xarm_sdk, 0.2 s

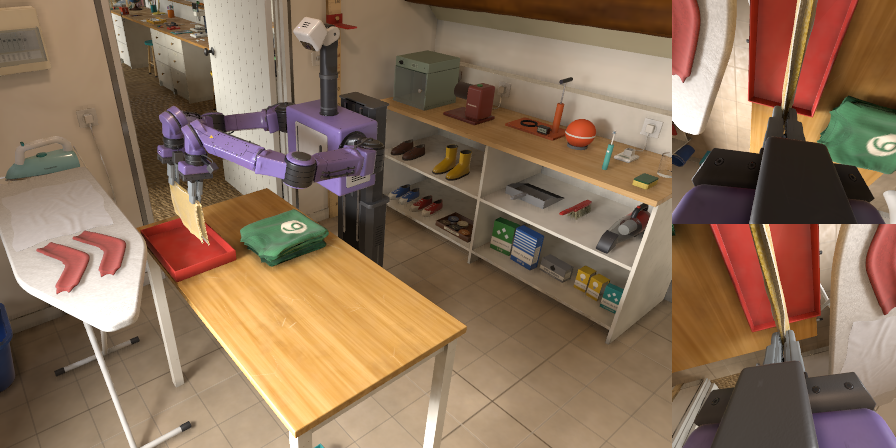R 582 -171 1016, 16 0 -99, 99 0 16, 7. L 581 3 1018, 16 0 -99, -99 -1 -16, 8. Base. Camera 1084 1422 1763, -52 -69 -50, -80 60 0
right.set_servo_cartesian([582.0, -171.1, 1016.0, 170.9, 0.1, 90.0])
right.set_gripper_position(65)
left.set_servo_cartesian([581.3, 3.4, 1017.8, -170.6, 0.0, -89.7])
left.set_gripper_position(72)
base.move(0.0, 0.0, 0.0)

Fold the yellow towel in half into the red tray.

right.set_servo_cartesian([606.8, -163.0, 1015.8, 169.6, 0.3, 90.0])
right.set_gripper_position(51)
left.set_servo_cartesian([606.6, 12.2, 1016.5, -169.3, 0.4, -89.7])
left.set_gripper_position(65)
